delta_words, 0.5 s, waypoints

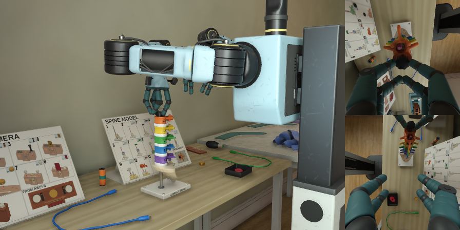R 95 95 1313, -22 94 -26, -76 0 65, 61, tips 19 -39 131, 19 38 131, -19 38 131, -19 -39 131. L -60 160 1182, -6 100 -6, 65 0 -76, 22, tips 19 19 130, 19 -19 131, -19 -6 127, -19 7 127. Base. Camera 466, 0 15 99, 100 1 0

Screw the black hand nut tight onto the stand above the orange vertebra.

R right 0 tipaway 0 open 1t500500500i500500500m500500500r500500500 L left 5 away 15 cw 52 close 2t500501500i500499500m500499500r500501500 B500500500
